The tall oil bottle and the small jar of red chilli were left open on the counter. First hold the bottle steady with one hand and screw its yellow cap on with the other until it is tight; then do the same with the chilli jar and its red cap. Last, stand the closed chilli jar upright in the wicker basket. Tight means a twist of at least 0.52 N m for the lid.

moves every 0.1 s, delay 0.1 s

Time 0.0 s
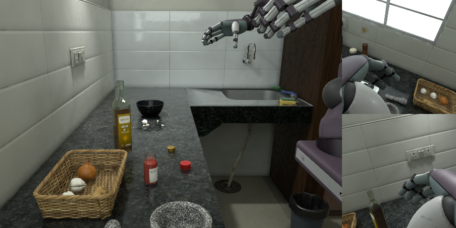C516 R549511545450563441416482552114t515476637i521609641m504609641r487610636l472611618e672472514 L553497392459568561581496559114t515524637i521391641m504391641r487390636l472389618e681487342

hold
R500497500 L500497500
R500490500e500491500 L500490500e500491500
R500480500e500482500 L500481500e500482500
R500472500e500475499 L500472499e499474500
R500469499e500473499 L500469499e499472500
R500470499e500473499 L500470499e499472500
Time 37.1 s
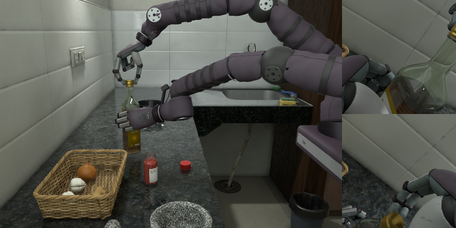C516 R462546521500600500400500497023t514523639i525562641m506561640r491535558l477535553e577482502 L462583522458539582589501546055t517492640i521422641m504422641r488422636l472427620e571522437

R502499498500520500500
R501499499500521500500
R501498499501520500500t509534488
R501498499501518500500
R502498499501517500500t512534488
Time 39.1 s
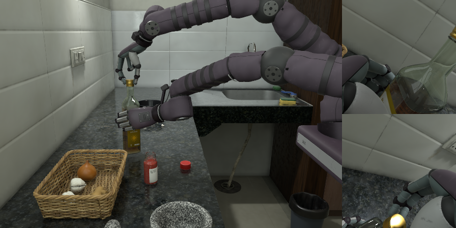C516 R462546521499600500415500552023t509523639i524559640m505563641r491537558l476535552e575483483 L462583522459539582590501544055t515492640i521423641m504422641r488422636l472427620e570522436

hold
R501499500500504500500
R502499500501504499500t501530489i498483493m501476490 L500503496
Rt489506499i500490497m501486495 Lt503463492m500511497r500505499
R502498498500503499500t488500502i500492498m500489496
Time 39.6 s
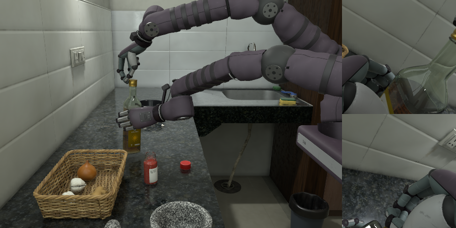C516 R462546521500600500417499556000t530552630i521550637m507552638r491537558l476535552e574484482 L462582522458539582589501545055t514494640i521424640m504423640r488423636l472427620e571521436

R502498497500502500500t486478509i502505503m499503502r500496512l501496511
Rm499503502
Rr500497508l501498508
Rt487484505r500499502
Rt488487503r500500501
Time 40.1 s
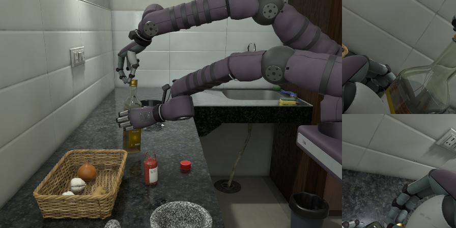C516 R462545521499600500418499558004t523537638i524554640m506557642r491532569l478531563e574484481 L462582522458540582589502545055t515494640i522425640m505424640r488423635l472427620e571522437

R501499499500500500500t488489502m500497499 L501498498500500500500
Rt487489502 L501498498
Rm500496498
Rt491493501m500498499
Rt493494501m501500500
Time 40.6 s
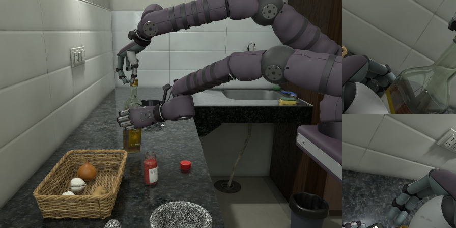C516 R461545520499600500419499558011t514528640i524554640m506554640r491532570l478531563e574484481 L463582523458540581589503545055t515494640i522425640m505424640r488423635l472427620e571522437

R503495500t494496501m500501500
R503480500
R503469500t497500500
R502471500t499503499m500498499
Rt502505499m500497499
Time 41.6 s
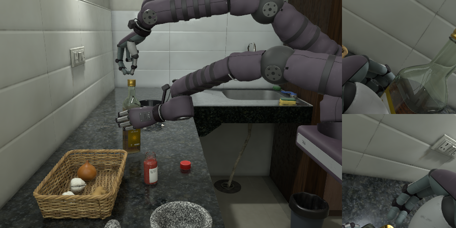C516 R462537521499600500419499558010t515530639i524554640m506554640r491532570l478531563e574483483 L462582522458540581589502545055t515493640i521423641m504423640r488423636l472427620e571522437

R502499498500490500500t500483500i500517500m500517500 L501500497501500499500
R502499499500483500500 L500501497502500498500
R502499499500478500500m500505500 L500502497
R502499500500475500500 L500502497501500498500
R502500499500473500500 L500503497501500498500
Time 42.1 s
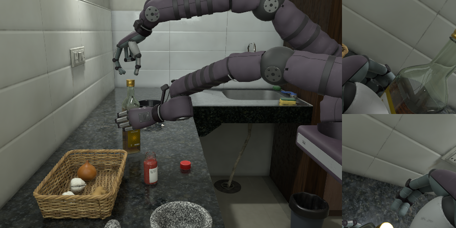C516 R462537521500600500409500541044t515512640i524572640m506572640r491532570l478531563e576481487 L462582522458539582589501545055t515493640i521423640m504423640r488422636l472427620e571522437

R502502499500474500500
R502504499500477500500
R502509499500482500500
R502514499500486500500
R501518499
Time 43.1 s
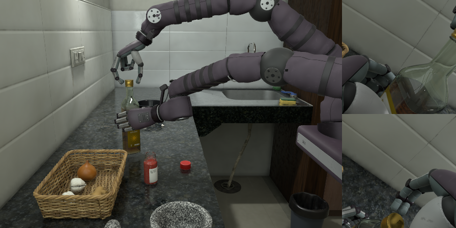C516 R462546521500600500400500503045t515512639i524572640m506572640r491532570l478531563e577481499 L461583522459539582589499545055t516493640i521423640m504423640r488423636l472427620e570523436

hold
hold
hold
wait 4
R501498501t500510500i500492500m500492500
R501498502t500514500i500488500m500488500
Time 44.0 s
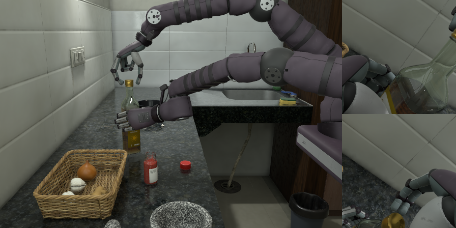C516 R462546521500600500400500504045t515512639i524572640m506572640r491532570l478531563e577481499 L461583522459539582589499545055t516493640i521423640m504423640r488423636l472427620e570523436

R501499502t500512500i500488500m500488500 Lt498464492m500512497
R501499501t500502500i500495500m500493500
Rt501512497i499495497m500496497r500500498l500500498
Rt502526492i497489495m499491494r500500496l500500497
Rt503531490i497486494m499489493l500500497
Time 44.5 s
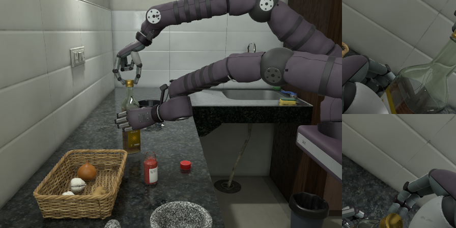C516 R462546522500600500400500504026t515521640i524562641m506561641r491532570l478531562e577481499 L461583522459539582589499545055t516493640i521423640m504423640r488423636l472427620e570523436

R501498499500502500500t502523493i498488496m500491496r500501496l500501497
R501499499500507500500r500501496l500501497
R501499499500514500500l500501497
R502499498500519500500t503522494r500501497l500501497
R502499498500521500500t505526492i497486495m499489495r500501497l500501497
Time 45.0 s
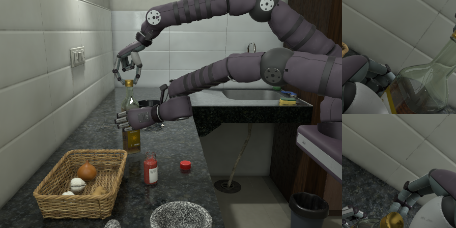C516 R462546522500600500401500510024t513523639i524563640m506562640r491533563l478533557e577481498 L461583522459539582589499545055t516493640i521423640m504423640r488422636l472427620e570523436

R502498499500520500500t506529490i497485494m499486494r500501497l500501497
R501498500501517500500t508532489i497483494m499484493r500501497
R501498500501511500500r500501498l499501498
R501498499501506500500t511532489r500502498l499501499
Rl499502499
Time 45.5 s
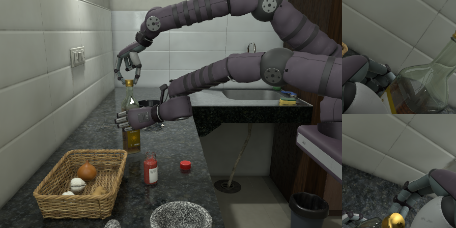C516 R462546521500600500406500535023t509524639i524561640m506563640r491535558l478534553e576481489 L461583522459539583589499545055t515493640i522423640m505422640r488422636l472427620e570523436

hold
R502498500
Rt513532489 Lt497464493
R502498500500505500500
R502499499500513500500t514532489i496484494
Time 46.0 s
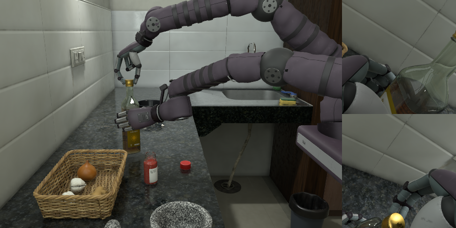C516 R462546522500600500407500536023t509524639i525561640m506563640r491537557l477536552e576481489 L461583522459539583590499545055t515493640i522423641m505422640r488422636l472427620e570523436

R501499499500515500500
R501498498500512500500t515533488
hold
hold
hold
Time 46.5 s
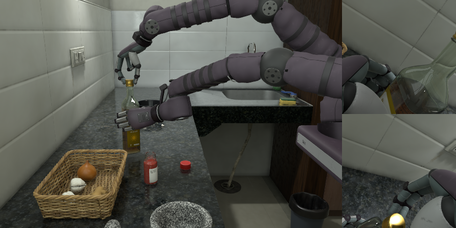C516 R462546521500600500413500548023t509524639i524561640m506563640r491537557l477536552e575483485 L461582522460539583590499544055t514493640i522424641m505422641r488422636l472427620e570523436

Rt517533488 Lt499464492r501505499
R501499499500502500500
R502499500500509500500
R502498499501515500500t518534487
R502498499501515500500
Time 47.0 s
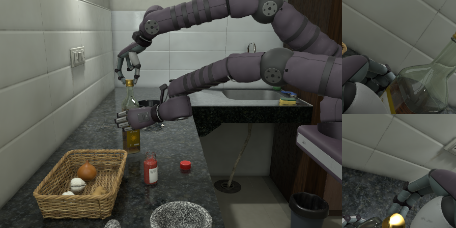C516 R462546521500600499414500550023t510524639i524561640m506563640r491537557l477536552e574483484 L461582522460539583590499544055t514493640i522423641m505422641r488421636l472426620e570523436

hold
Rt519534487m499482492 Lt500465493m500513496l500501500
Rt508530488m499481491
Rt491515495i499487496m500482493 Lt501463492i498519495
Rt490509498i499488496m500486495
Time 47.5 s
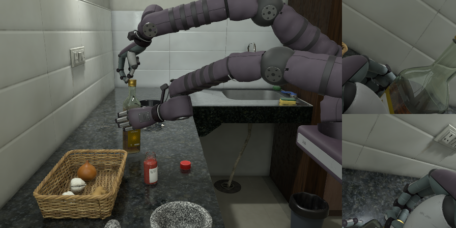C516 R462546522500600500421500561000t529548631i522553637m505555637r491537557l477536552e573485481 L462582522459539583590499544055t513494640i522425640m505423640r489422635l472427620e570522436

R502491499t490508498i499488496
R502476499t490506499i499489497m500488496
R502469498t489501501i499492498m500492497
R503474498t489497503i500494499m500495499 Lt502462492i499518496m499511497l500499500
Rt490484506i501502501m500508504r500495513l501496511
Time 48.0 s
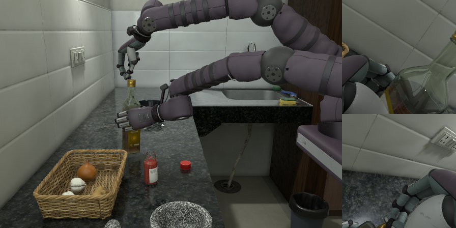C516 R462541522500600500421500562000t526546634i523552640m506546637r491537557l477536552e573485482 L461582522459539582589499545055t515493640i521424640m505423640r488422636l472427620e570522436

Rt490485505
Rl501497507 Li499521495l500501500
Rl500499502 L503502498500500499500
hold
hold
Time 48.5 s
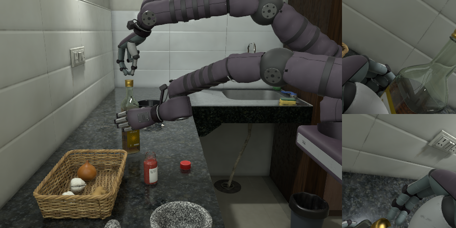C516 R462538522500600500421500561009t515531640i524554641m506554641r491532570l478531562e574484482 L461583522459539582589499545055t515493640i522423640m504422640r488422636l472427620e570523436

hold
L502497498500500500500
hold
hold
hold
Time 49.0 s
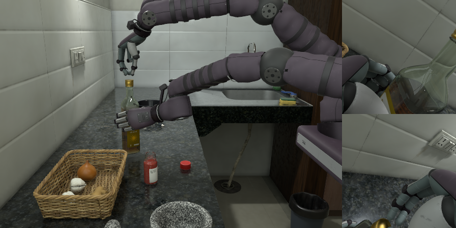C516 R462538522500600500421500561009t515530640i524554641m506554641r491532570l478531563e574484482 L461582522459539582589499545055t515493640i522423640m504422640r488422636l472427620e570523436

hold
R502499499500493500500t500492500i500508500m500508500 L502499498
R501499498500485500500t500482500i500518500m500518500 L501500498
R501499499500476500500 L502501498
R501499498500471500500t500490500 L502502498
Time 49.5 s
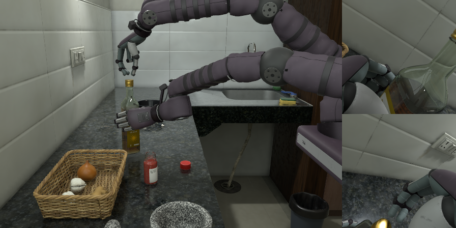C516 R462538522500600500417500556026t515522640i524563641m506563641r491532570l478531563e575483483 L461582522459539583589499545055t515493640i521423640m504422640r488422636l472427620e570523436

R501500499500468500500 L502502498
R501500498500467501500 L502503498
R501502498499469501500
R501504499499472501500
R501509499499479501500
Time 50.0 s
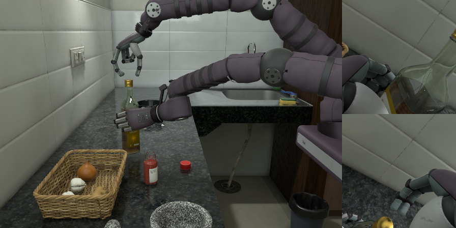C516 R462539521500600501401500515045t515512640i524572641m506572641r491532570l478531563e577480496 L461583522459538583589499545055t515493640i522423640m504423640r488422636l472427620e570523436

R501514499500485500500
R501515499500491500500
R502515499
R502512498
R502508498
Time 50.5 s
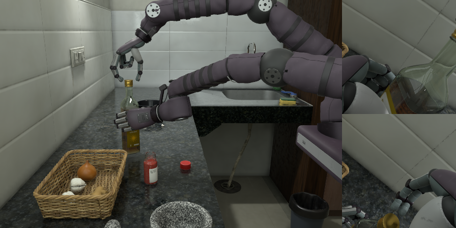C516 R462544521500600500400500493045t515512640i524572641m506572641r491532570l478531563e576482502 L461583522459538583589499545055t516493640i522423640m504423640r488422636l472427620e570523436

hold
hold
hold
hold
R500499500t500513500i500487500m500488500
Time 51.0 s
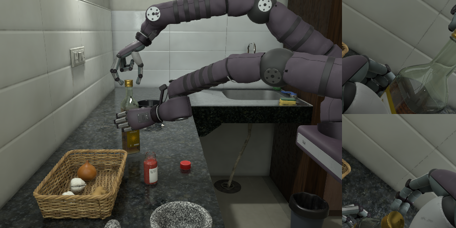C516 R462546521500600500400500493045t515512640i524572641m506572641r491532570l478531563e576482502 L461583522459538583589499545055t516493640i522423640m504423640r488422636l472427620e570523436

R499499501 Lt499464492m501513496r499504500
Rt500512500i500486500m500488500
R501499500500501500500t500504499i499495498m500498499
Rt501519495i498490495m500493496r500501497l500501498
Rt503532489i497484493m499487493r500500496l500500497
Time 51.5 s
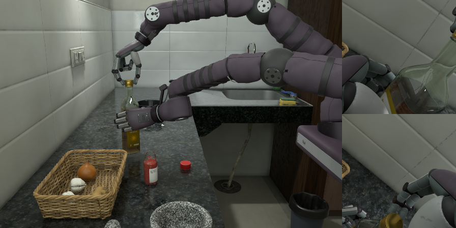C516 R461546521500600500400500493026t515520641i525562642m506561641r491532570l478531563e576483503 L461583522459538583589499545055t515493640i522423640m505423640r487422636l472427620e570523436

Rt502527491i497485494m500489494r500500496l500501497
R501498499500501500500t502523493i497486495m500490495r500501496l500501497 Lr501505499
R501498499500507500500r500501496l500501497
R501498499500514500500r500501497l500501497
R502498499500519500500r500501497l500501497
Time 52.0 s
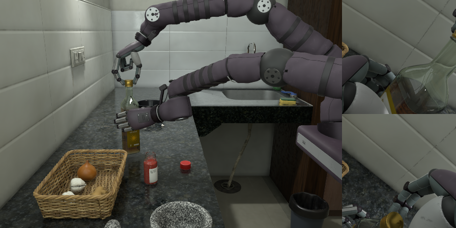C516 R461546522500600500400500496024t515523639i524563641m506561640r491533563l478533558e576483502 L461583522459539582589499545055t516493640i522423640m505423640r488422636l472427620e570523436

R502498499501521500500t504525493i498485495m499489495r500501497l500501497
R502498500501522500500t506528491i497483494m499486494r500501497l500501497
R502498500501522500500t508531490i497482493m499484493r500501498
R502498500501521500500t510532489i496481493r500502498l499501498
R502498500501520500500t512532489
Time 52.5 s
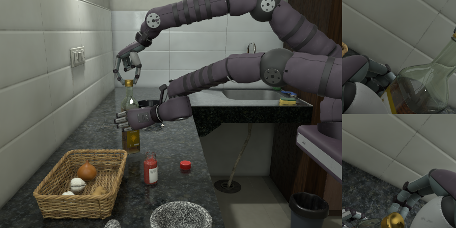C516 R462546522500600500403500524023t509524639i525561641m506562640r491535559l478534553e576481493 L461583522459538583589499545055t515493640i522423640m505423640r488422636l472427620e570523436

R502498500501520500500m500484493
R502498499501519500500t515533489l500501500
R502498499500519500500t517533488
R502498499500518500500
R502498500500518500500t519534488i496484493m499483492
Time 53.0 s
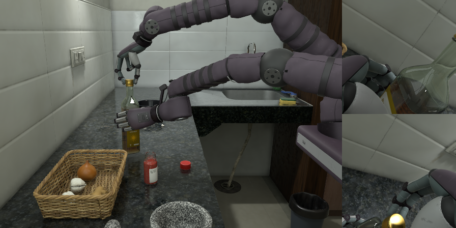C516 R462546522500600500413500549022t506524639i525559640m506562640r491536558l477536552e574483484 L461583522460538583590499544055t515493640i522424640m505423640r488422636l472427620e570523436

R502498500501516500500
R502498499501512500500 L501503496
Rt521534488i495484493
hold
Rt522534487i494483492
